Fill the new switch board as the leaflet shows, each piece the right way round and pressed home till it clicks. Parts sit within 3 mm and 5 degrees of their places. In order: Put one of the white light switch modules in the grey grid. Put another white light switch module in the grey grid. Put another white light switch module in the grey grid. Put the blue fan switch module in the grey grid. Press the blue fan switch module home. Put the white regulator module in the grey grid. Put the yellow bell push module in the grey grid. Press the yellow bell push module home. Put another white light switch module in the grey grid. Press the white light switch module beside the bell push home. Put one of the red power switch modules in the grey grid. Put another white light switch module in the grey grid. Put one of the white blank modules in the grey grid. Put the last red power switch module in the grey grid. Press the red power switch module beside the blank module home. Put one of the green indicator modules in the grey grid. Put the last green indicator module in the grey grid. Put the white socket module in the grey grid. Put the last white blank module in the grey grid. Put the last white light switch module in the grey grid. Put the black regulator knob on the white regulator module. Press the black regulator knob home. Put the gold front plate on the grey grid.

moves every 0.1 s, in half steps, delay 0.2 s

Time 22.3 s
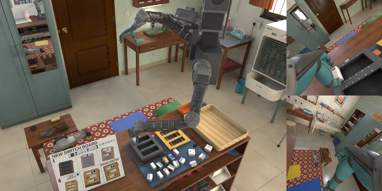C536 R470676663499600500401499516096t515488623i521606624m504606625r487607622e550656726 L483826557503600493551493414025t515481624i516427625m506456563r489458556e578756532

hold
hold
L502504499
Lt502475494i502524493m500499499r500499500
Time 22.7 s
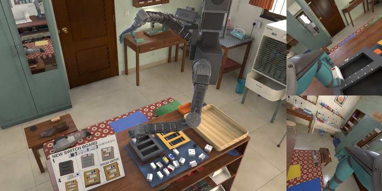C536 R470676663499600500401499516096t515488623i521606624m504606625r487607622e550656727 L483827556499600498552499414025t515481624i516427625m506456563r489458556e579757533

L502508499t504464488i505535487m500499500
L504516498499498498500t504462487i505536486
L504522500t504461487i507537486
L504526500499498498500m500500499
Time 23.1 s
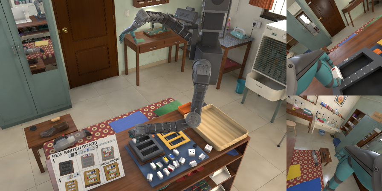C536 R470676663499600500401499516096t515488623i521606624m504606625r487607622e550656727 L483828556500600498552499415024t515480624i514427625m506455563r489457556e579757533

L507528501499498498500
L509526500
L509522500
L507520501
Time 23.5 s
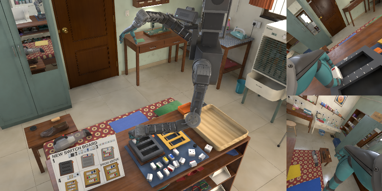C536 R470676663499600500401499516096t515488623i521606624m504606625r487607622e550656727 L483830556500600498553499415024t515481624i514428625m506455562r489457556e579758534

L504512500499500498500
L502506499499502498500
L502504499
hold
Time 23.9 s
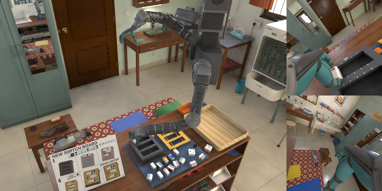C536 R470677663499600500401499516096t515488623i521606624m504606625r487607622e550656727 L483830556500600498553499415024t515480624i514427625m506455562r489457556e579758534

L502504499
hold
Lt502470491i505529491
Lt501490498i502510498
L502502499t500501500i500499500
Lt500503500i500497500
L502496499t500505500i500496500
L508476498t500511500i500489500m500501505r500502504
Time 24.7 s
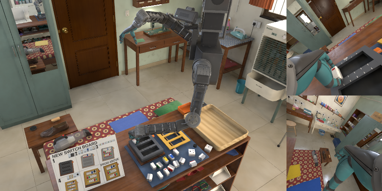C536 R470676663499600500401499516096t515488623i521606624m504606625r487607622e550656726 L483830556500600498553498415026t515482624i514426625m506455562r489457556e579758534

L520458495t500508500i501489500m500502507r500501505
L561466484500498500500t500504500i501495500m500502508r500501505
L604484477500496500500i500501500m500500506r501501505
L631500473500494500500t500499500i500502500m500499504r501501504
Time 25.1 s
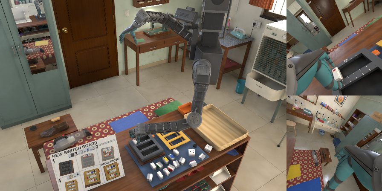C536 R470676663499600500401499516096t515488623i521606624m504606625r487607622e550656727 L487824555500600498553498415041t515491624i515414625m506457568r489458560e586754529

L630502472503494501500m500499503r500501503e627472482
L630506472502494499500r500501502
L635510472502492499500
L637514471502492499500r500500501
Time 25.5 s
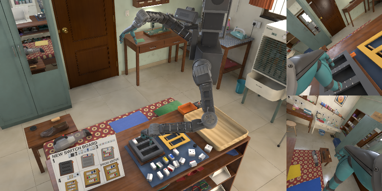C536 R470676663499600500401499516096t515488623i521606624m504606625r487607622e550656727 L510823551499600498556499417040t515491624i515416625m506456573r490459565e606749524

L634516470502492499500
L630520472501494497500e612498569
L625522474499494498500e603526602
L601522483e576536604
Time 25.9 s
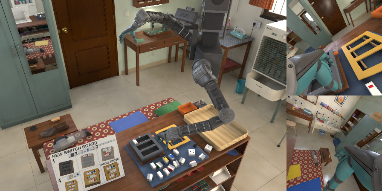C536 R470676663499600500401499516096t515488623i521606624m504606625r487607622e550656726 L538825545499600500560500420039t515490624i515416625m506456574r490460566e632744529

L572520488502498499500e544534583
L534512493e516522548
Le503510516
hold
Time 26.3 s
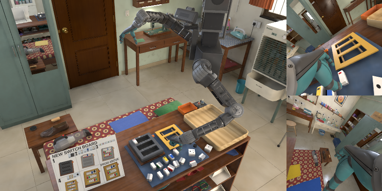C536 R470676663499600500401499516096t515488623i521606624m504606625r487607622e550656726 L560829540499600500563501422039t515490624i515416625m506456574r490460566e650750551

L499500498
hold
hold
hold
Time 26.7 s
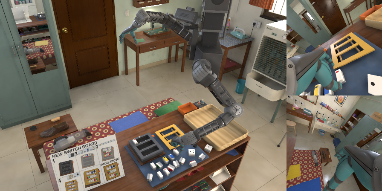C536 R470676663499600500401499516096t515488623i521606624m504606625r487607622e550656726 L561830540500600500563500422039t515490624i515416625m506456574r490460566e650750551

L496504502499506498500
L494506501499512498500
L493506499499514498500
L496510500499512498500
L496522502
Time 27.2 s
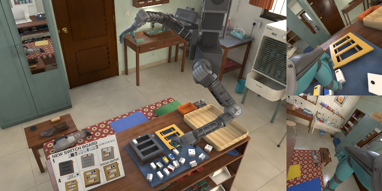C536 R470676663499600500401499516096t515488623i521606624m504606625r487607622e550656726 L560830540501600500560500420039t515490624i515416625m506456574r490460566e648751549

L498532501
L501534502
L500528500
hold
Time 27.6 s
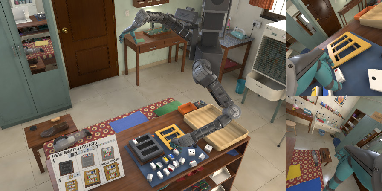C536 R470676663499600500401499516096t515488623i521606624m504606625r487607622e550656726 L560836540502600500555499417039t515490624i515416625m506456574r490460566e645753548

L500504500
hold
hold
hold
Lt500495500i500506500
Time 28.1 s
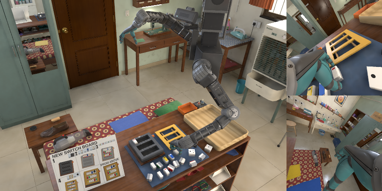C536 R470676663499600500401499516096t515488623i521606624m504606625r487607622e550656726 L560838540501600499555499417039t515490624i515416625m506456574r490460566e644754548

Lt500489500i500513500
Lt500489500i500512500
Lt500490500i500511500
Lt500499500i500503500
Lt501492498i502510498m500500498r500500498
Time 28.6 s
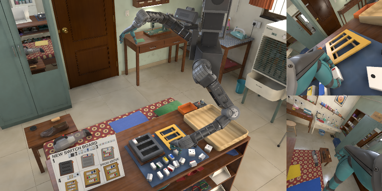C536 R470676663499600500401499516096t515488623i521606624m504606625r487607622e550656726 L560838540501600499555499417026t515482625i515426626m506456574r490460566e644754548

Lt502484497i503517496m500500497r500500497
Lt501481496i502519495m500500497r500500497
L498496501t502478496i502520495m500500497r500500497
L494474501m500500497r500500497
L486450502500502500500m500500497r500500497
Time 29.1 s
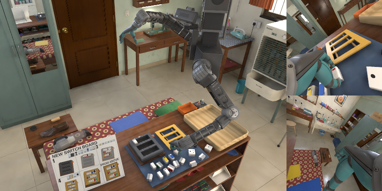C536 R470676663499600500401499516096t515488623i521606624m504606625r487607622e550656726 L560838540502600499555499417025t515482624i516428625m506456571r490460564e644754548

L452436511m500500497r500500497
L415432522
L386440530501502502500m500500497r500499497
L378454531
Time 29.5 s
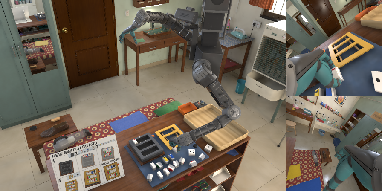C536 R470677663499600500401499516096t515488623i521606624m504606625r487607622e550656726 L553828542502600499555499416025t515482625i516428625m506456567r490460559e641752544

L374466533500502500500m500500497
L372474534501502502500m500499498r500499499
L370480535501504502500
L370488535
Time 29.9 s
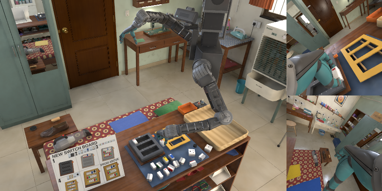C536 R470677663499600500401499516096t515488623i521606624m504606625r487607622e550656726 L531819548501600499553499415025t515482625i516428625m506456564r490459557e627757537

L374496533501502502500e378522505
L383504533
L409512528501502502500t502479495r500499499
L437514517
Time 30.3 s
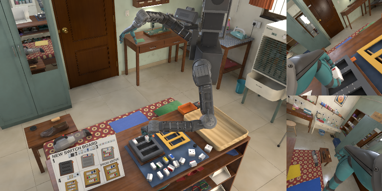C536 R470676663499600500401499516096t515488623i521606624m504606625r487607622e550656726 L500817556501600500552500414025t515482625i516428625m506455563r490458556e595762535

L470510507
L491504504
hold
hold
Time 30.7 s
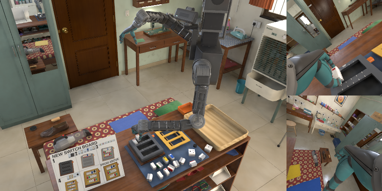C536 R470676663499600500401499516096t515488623i521606624m504606625r487607622e550656726 L489819559501600500551500414025t515482624i516427625m506455563r490457555e586763538

hold
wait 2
L499500503495500498500
L498504505489500496500
L496510506488500494500
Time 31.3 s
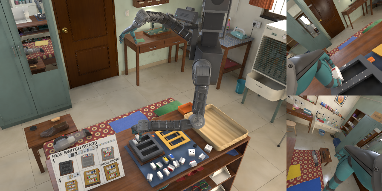C536 R470676663499600500401499516096t515488623i521606624m504606625r487607622e550656726 L489819559500600500551500414025t515482624i516427625m506455563r490457555e586763538

L496518506488500493500
L497520504490500494500
L498520501
L496516502497500499500
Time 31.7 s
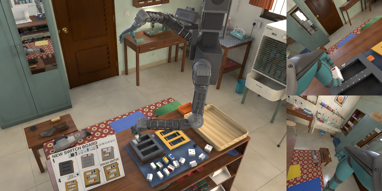C536 R470676663499600500401499516096t515488623i521606624m504606625r487607622e550656726 L488822560504600492551491414025t515482624i516427625m506455563r490457555e584763538

L497512504500500500500
L498508501506500504500
L502508495512500506500
L506510493512498507500
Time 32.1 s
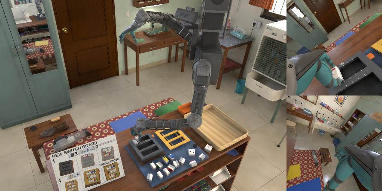C536 R470676663499600500401499516096t515488623i521606624m504606625r487607622e550656726 L488825560506599490551488415025t515482624i516427625m506455563r490457555e582763539

L506512493510498506500
L505510496506500504500
hold
hold
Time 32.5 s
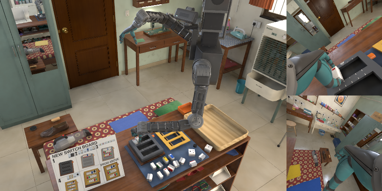C536 R470676663499600500401499516096t515488623i521606624m504606625r487607622e550656726 L488827559500600498552498414025t515481624i516427625m506455563r490457555e585764540

hold
L503512501499498498500t503470492i504530490r500500501
L504520500t504463488i505536486
L504524500499498498500t504462487i505538485
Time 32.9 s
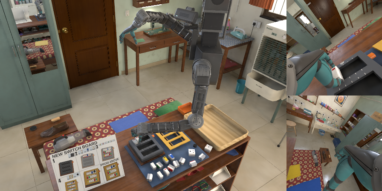C536 R470676663499600500401499516096t515488623i521606624m504606625r487607622e550656726 L488827559500600499551499414025t515481624i516427625m506455563r490457555e585765540

L504526500499498498500
L507528501499498498500
L507526501
L507524501
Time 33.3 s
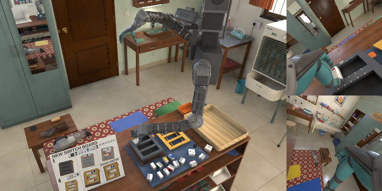C536 R470676663499600500401499516096t515488623i521606624m504606625r487607622e550656726 L488829559501600499553499415024t515481624i514428625m506455563r490457556e585765541

L507522501
L504514500497500499500
L504506498497502499500
L502504499
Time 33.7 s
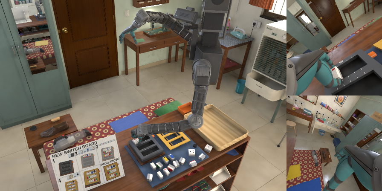C536 R470676663499600500401499516096t515488623i521606624m504606625r487607622e550656726 L488830559500600499553499415025t515481624i514428625m506455563r490457556e585765541

hold
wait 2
L502504499t501480496i503520495
L502502499t500499500i500501500
Lt500502500i500498500
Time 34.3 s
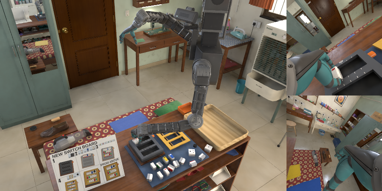C536 R470676663499600500401499516096t515488623i521606624m504606625r487607622e550656726 L488830559500600499552499415025t516482624i514428625m506455563r490457556e585765541

L502496499t500504500i500496500
L504476494500496500500t500510500i500491500m500501503r500501502
L507456481501488497500i501489500m500501507r500501505
L519458447507464492500t500505500i501493500m500502507r500501505
L531472417512442488500t500500499i501498500m500500506r500501505
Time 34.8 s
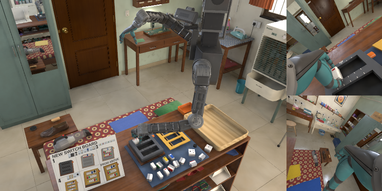C536 R470676663499600500401499516096t515488623i521606624m504606625r487607622e550656726 L489826558501600499554498416036t515489625i514420625m506456565r490458558e587764539

L540488406516428486500t500499500i500501500m500500504r500501505
L537496410518424487500i500501500m500500503r500501504
L533502416520424491500m500500502
L533504420521424492500e554516525
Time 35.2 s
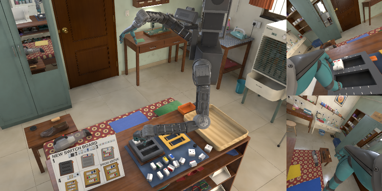C536 R470676663499600500401499516096t515488623i521606624m504606625r487607622e550656726 L494821544507599507580499440040t515491624i515415625m506457572r490459564e596763536

L534508422521422497500
L533510425520422500500
L536512426521424501500
L535512428520424506500
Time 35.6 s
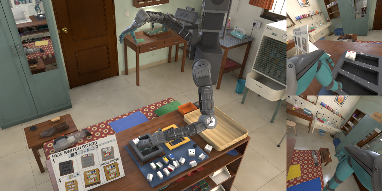C536 R470676663499600500401499516096t515488623i521606624m504606625r487607622e550656726 L502821526500596528600500500040t515491625i515416625m506457574r490459566e610766543

L536514430519424508500
L536518430518424509500
L536522427515424513500
L538524427514422516500
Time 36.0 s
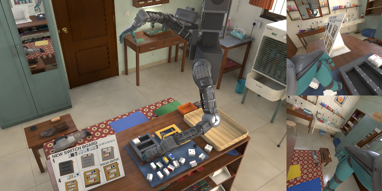C536 R470676663499600500401499516096t515488623i521606624m504606625r487607622e550656726 L507823512481591537588500547040t515491625i515416625m506457574r490459566e616770550

L540530426510424517500e494526562
L536534427508430516500e480524556
L530534437504444514500e467520547
L519530456502460510500
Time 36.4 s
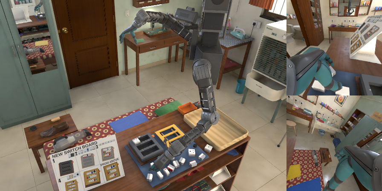C536 R470676663499600500401499516096t515488623i521606624m504606625r487607622e550656726 L515828496452584527549500587039t515491625i515416625m506457574r490459566e617776563

L509518478500480504500
L501508493
hold
hold
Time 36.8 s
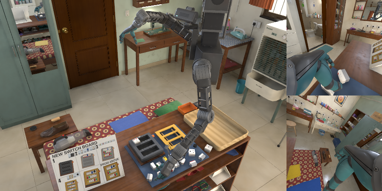C536 R470676663499600500401499516096t515488623i521606624m504606625r487607622e550656727 L519833485440579513521500598039t515491625i515416625m506457574r490459566e612779570

hold
hold
hold
L489504501
L479512503
